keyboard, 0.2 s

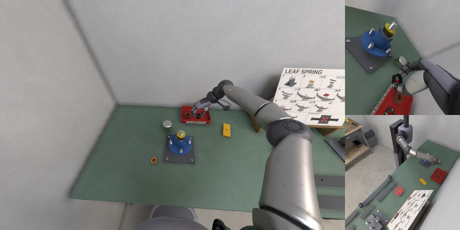R 147 492 432, 0 100 0, -100 0 -3, 22, tips 13 23 104, 20 57 105, 6 57 105, -8 36 46. Base. Head 4 49. Camera 646, 0 75 66, 100 0 0

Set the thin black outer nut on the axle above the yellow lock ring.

> a26 r36 s32 q10 x15
